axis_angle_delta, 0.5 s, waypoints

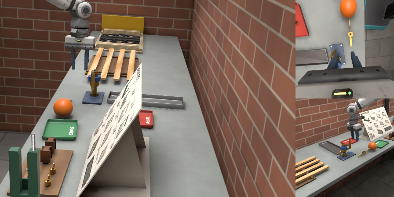R 452 397 150, 2 -8 -100, -99 -15 -1, 38. Camera 1023 -1226 636, -16 93 -33, 98 20 7

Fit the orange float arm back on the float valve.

position: -2.5 -5.8 -5.9; rotation: -0.84 -0.09 0.53 4.8
